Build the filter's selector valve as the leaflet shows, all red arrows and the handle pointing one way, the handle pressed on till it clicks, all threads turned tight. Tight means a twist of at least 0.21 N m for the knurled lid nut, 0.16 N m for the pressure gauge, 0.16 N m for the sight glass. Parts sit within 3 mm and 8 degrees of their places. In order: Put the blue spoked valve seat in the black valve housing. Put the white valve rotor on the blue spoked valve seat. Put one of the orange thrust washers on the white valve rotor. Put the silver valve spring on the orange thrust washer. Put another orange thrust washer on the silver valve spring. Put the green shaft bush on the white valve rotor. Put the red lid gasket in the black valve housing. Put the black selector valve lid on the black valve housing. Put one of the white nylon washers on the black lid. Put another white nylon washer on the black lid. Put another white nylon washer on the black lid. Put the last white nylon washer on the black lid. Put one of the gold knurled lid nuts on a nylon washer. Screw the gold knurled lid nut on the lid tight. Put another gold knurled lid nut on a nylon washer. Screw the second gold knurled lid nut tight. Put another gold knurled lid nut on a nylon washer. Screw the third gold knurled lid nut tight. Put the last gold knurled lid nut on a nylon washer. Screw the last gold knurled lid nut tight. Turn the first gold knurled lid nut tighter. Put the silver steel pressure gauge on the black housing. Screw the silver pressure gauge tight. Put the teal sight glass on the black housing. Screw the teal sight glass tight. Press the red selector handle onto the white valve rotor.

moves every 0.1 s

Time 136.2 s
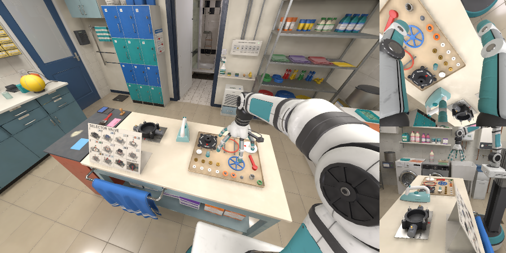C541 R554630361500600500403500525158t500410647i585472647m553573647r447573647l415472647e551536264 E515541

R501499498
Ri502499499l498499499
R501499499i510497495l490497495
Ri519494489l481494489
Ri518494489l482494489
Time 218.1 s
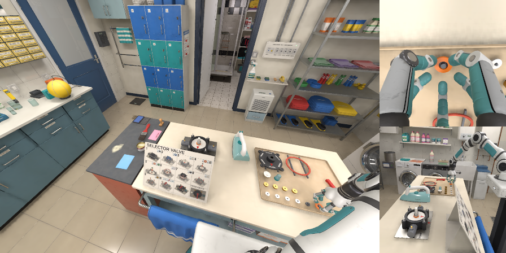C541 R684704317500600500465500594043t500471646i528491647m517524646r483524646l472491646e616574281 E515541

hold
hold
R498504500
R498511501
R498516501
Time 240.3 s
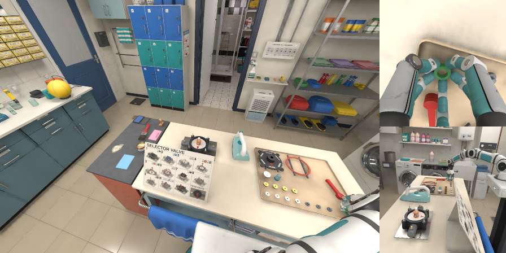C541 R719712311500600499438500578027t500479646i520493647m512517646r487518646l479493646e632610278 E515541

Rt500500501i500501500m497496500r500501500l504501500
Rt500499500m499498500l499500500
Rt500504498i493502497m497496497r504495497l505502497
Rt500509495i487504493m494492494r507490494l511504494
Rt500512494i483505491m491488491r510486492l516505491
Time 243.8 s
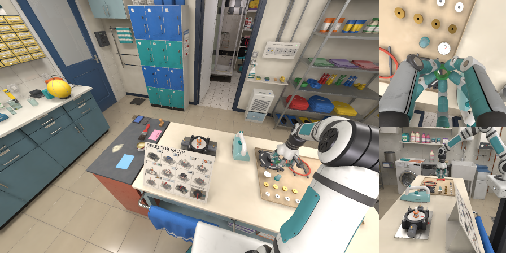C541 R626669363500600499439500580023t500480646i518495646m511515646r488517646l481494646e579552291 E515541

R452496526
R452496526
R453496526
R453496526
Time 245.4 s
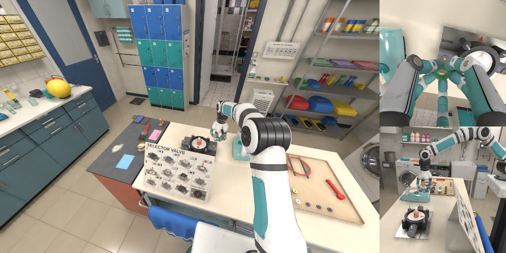C541 R543667409500600499442501581023t500480646i518494646m511515646r488517646l481494646e548567314 E515541

R453502525
R453504526
R455506525
R462512520
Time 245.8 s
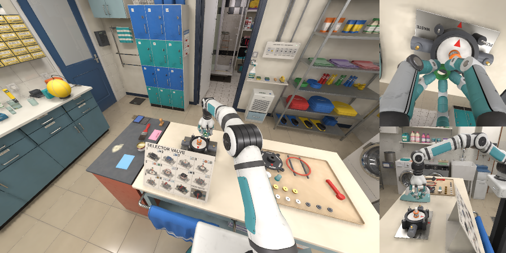C541 R522669420500600499442501581023t500480646i518494646m511515646r488517646l481494646e539582323 E515541

R471517515
R485520508
R496520501
R502512498
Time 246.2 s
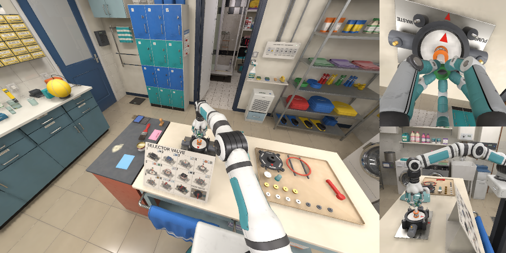C542 R514677425500600499442501581023t500480646i518494646m511515646r488517646l481494646e535593327 E515541

hold
R501499499
hold
Rm495489495r509486491l514506493
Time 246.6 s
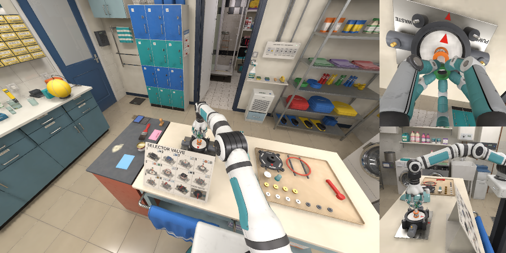C541 R514679425499600499442500581023t500480646i518494646m511515646r488517646l481494646e535593327 E515541

R501503498
R502507498
R502509498
R501509499
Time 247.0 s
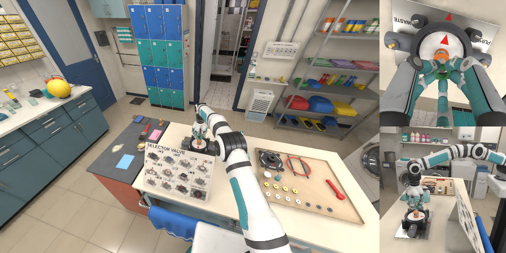C541 R515682425499600499442500581023t500480646i518494646m511515646r488517646l481494646e535594328 E515541

R501511499
R500516499
R500517499m493489494
R501510499
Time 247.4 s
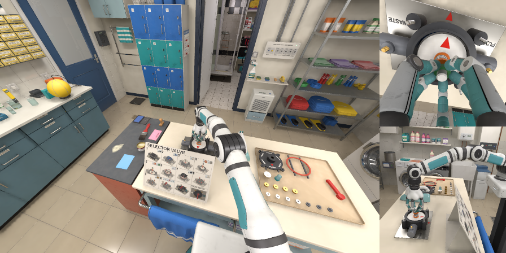C542 R515688425500600499442501581023t500480646i518494646m511515646r488517646l481494646e535597328 E515541

R501504498
hold
hold
hold
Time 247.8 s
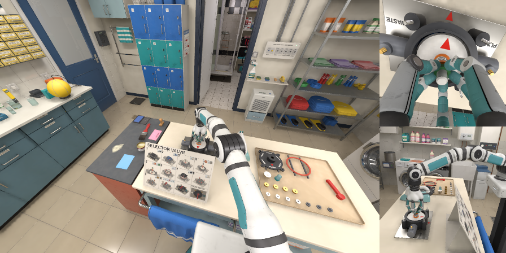C541 R515689425499600499442500581023t500480646i518494646m511515646r488517646l481494646e535598329 E515541

hold
R502499498
R503499497
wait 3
Rt500505498i491505495m496493496r506491495l509503496
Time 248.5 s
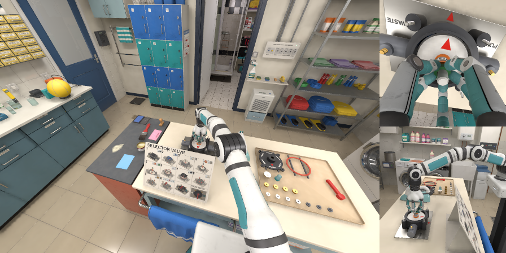C541 R515689424499600499442500581023t500480646i518494646m511515646r488517646l481494646e535597329 E515541

Rt500501499i498501499m499499499r501498499l502500499
Rt500499500i501500500m500501500r500501500l499500500
Rm501501500r500501500
Rt500499500i501500500r500500499l499500500
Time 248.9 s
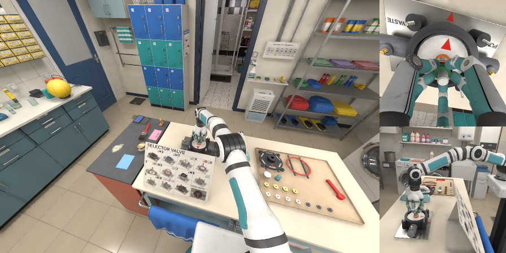C541 R515689424499600499442500581026t500479646i519494647m512517647r487519646l479493647e535597329 E515541

Rm501501500r499500500
Rt500496500i504499500m502503500r497503500l496499500
Rt500494500i508497500m505507500r495505500l495498500
Ri507498500m504505500r496505500
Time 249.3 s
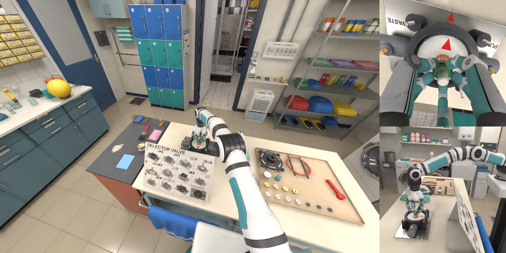C541 R515689424499600499442500581033t500475646i523493647m514519647r485521646l476493646e535597328 E515541

Ri504499500r498502500
hold
hold
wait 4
R501496499
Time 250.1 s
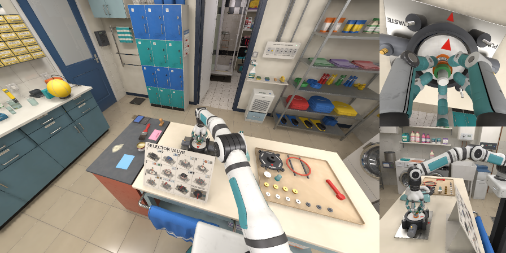C541 R515689424499600499442500581040t500472646i527492647m516523647r483523646l474492647e535597328 E515541

R501490499
R501482498
R501476498
R501474498
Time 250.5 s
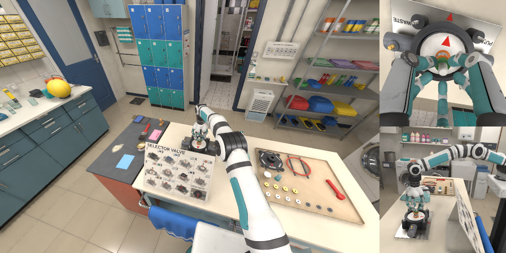C541 R515682424499600500442500581040t500472646i527492647m516523647r483523646l474492647e535594328 E515541

R500477499
R500484499
hold
R501497498
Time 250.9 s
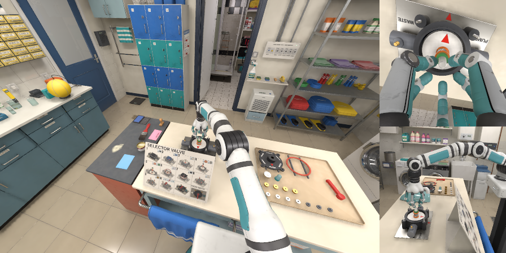C541 R515676425499600499442500581040t500472646i527492647m516523647r483523646l474492647e535592327 E515541

hold
hold
R501495499
R501491499
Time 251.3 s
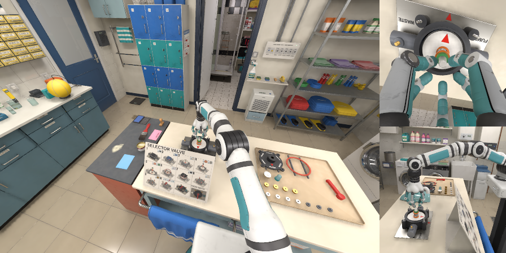C541 R515675425499600499442500581040t500472646i527492647m516523647r483523646l474492647e535591327 E515541

R501489498
R501490498
hold
hold
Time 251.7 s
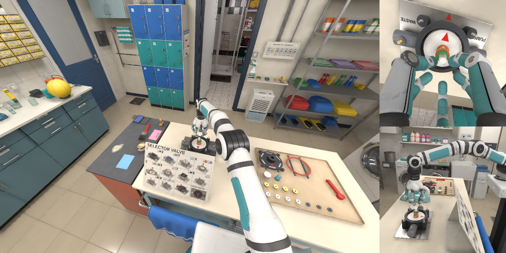C541 R515672425499600499442500581040t500472646i527492647m516523647r483523646l474492647e535590326 E515541

hold
hold
B500499500
B499491500
B497478500
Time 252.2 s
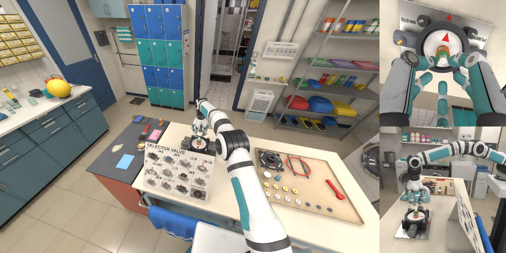C542 R516673424500600499442500581040t500472646i527492647m516523647r483523646l474492647e537590326 E515541

B495462500
B493451500
B492445500
B492445500
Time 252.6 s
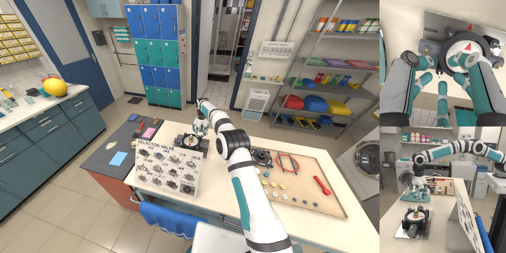C541 R516672424499600499442500581040t500472646i527492647m516523647r483523646l474492647e536589326 E515541

B493451501
B495462500
B497476500
hold
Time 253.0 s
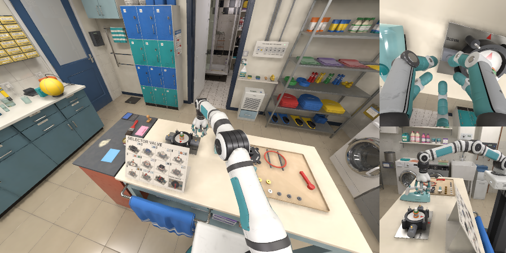C541 R514673425499600499442500581040t500472646i527492647m516523647r483523646l474492647e534591327 E515541

hold
hold
hold
hold
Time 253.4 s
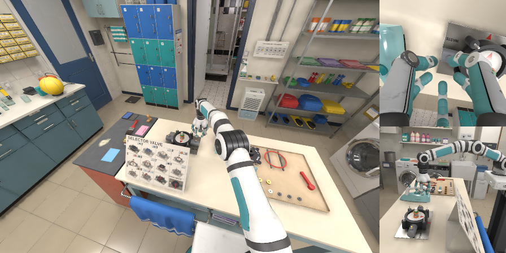C542 R515673424500600499442500581040t500472646i527492647m516523647r483523646l474492647e536590326 E515541

hold
hold
hold
R506491497t500498501i501499500m501501500r500501501l499499500
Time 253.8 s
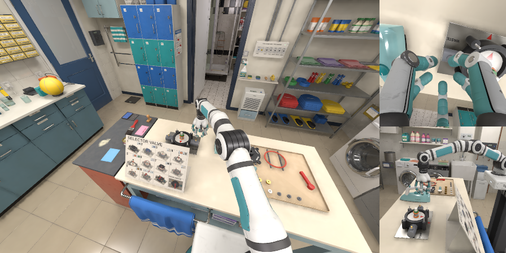C541 R515673425499600499442500581040t500472646i527492647m516523647r483523646l474492647e535590326 E515541

R515484496t500495501i504498500m503504500r498503501l495498500
R526483493t500492500i508497500m505506500r496506500l492497500
R534488491500501500500t500490500i510497500m506508500r494508500l490497500
R539492491t500489500i511496500m507509500r493510500l489497500
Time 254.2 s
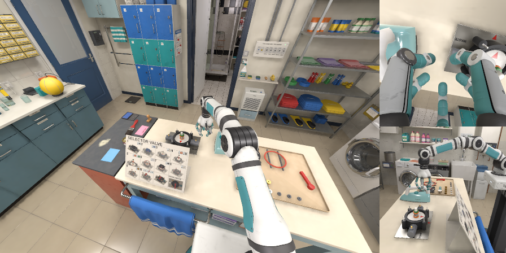C541 R523668423499600500442500581050t500467647i531490647m520527647r481526647l469490647e540583324 E515541

R540494491500502500500t500488500i511496500m507510500r493510500l488496500
R540496490500502500500t500488500i512496500m507510500r493510500l488496500
R540497490500502500500t500488500i512496500m507510500r493510500l488496500
R540498491500502500500t500489500i512496500m507510500r493510500l488496500
